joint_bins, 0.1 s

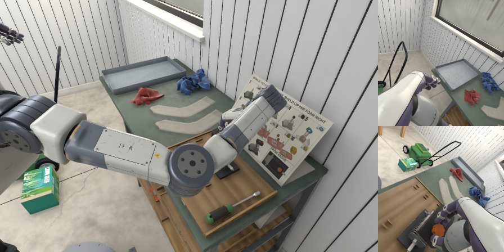R joints 1 75 15 64 106 -94 -81, 404 -629 197, 0 0 -100, 56 83 0, 22, tips 16 27 125, 24 63 125, 6 65 125, -10 40 66, -21 39 59. L joints 47 71 -15 121 80 -73 85, 517 273 437, 25 -72 -64, -91 -41 10, 96, tips 15 12 123, 21 -106 124, 4 -106 125, -13 -107 122, -28 -104 102. Torso joints 789. Camera -219 -630 739, 75 18 -63, 23 -97 0

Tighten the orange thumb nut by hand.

142 127 117 123 126 119 118 11 129 132 126 128 126 128 128 125 128 128 128 128 128 128 128 127 129 129 128 128 128 128 255 128 128 128 128 128 128 128 128 128 128 128 128 128 128 128 128
